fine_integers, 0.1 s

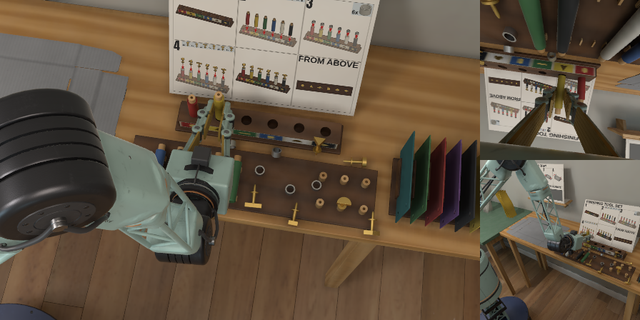R 717 -444 98, 89 14 -43, -16 99 0, 20. Base. Camera 216 -661 1278, 33 11 -94, 31 -95 0
71668,-44407,9758,-1607,20125,998,2046,0,0,0

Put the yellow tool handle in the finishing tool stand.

71668,-44407,8458,-1594,20119,999,0,3,5,0
